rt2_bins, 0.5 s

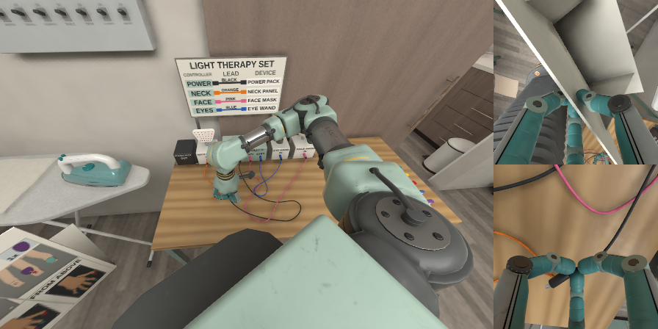R 407 -182 909, 1 1 -100, -65 76 0, 5, tips 0 -9 132, 10 6 131, -8 6 132. L 345 426 1166, 4 1 -100, 94 34 4, 0, tips 0 9 145, 5 -4 145, -5 -5 145. Base. Head -35 48. Camera 90 -44 1482, 54 -38 -75, -57 -82 0

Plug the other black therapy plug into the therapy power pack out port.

0 159 118 136 126 133 55 251 128 128 128 128 128 128 128 128 128 128 128 128 128 128 128 202 128 128 128 128 128 128 128 128 128 128 128 128 128 128
